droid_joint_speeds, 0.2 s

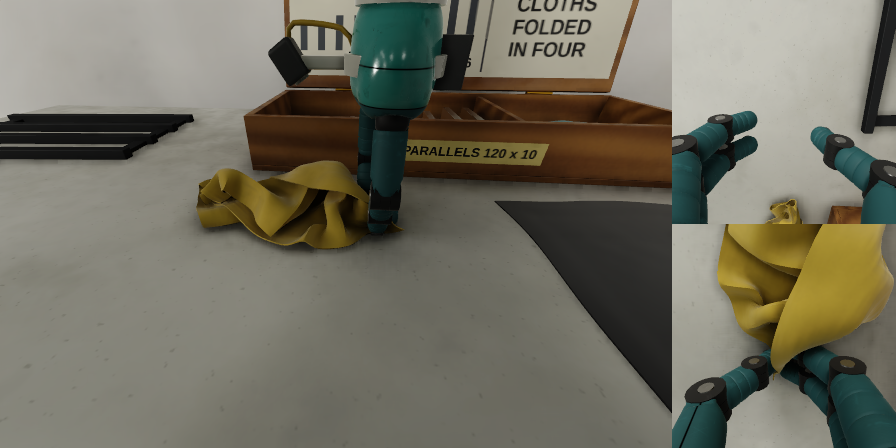R joints 119 39 -102 108 98 -63 90, 410 -11 18, 2 1 -100, 100 0 2, 0, tips 0 -10 146, 12 3 148, -12 3 148. L joints 139 104 -120 114 -74 82 31, 404 404 146, 1 0 -100, 100 1 1, 44, tips 0 31 146, 12 -30 147, -12 -30 146. Torso joints 441. Base. Head 5 34. Camera 192 8 149, 83 7 -56, 9 -100 0

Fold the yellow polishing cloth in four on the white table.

[0.00, 0.00, 0.00, 0.00, 0.00, 0.00, 0.00, 1.00, 0.000, 0.033, -0.018, 0.000, -0.033, -0.018, 0.000, -0.040, -0.017, 0.00, 0.00, 0.00, 0.00, 0.00, 0.00, 0.00, 0.65, 0.000, 0.000, 0.000, 0.000, 0.000, 0.000, 0.000, 0.000, 0.000, -0.001, 0.000, 0.000, 0.00, 0.00, 0.00]
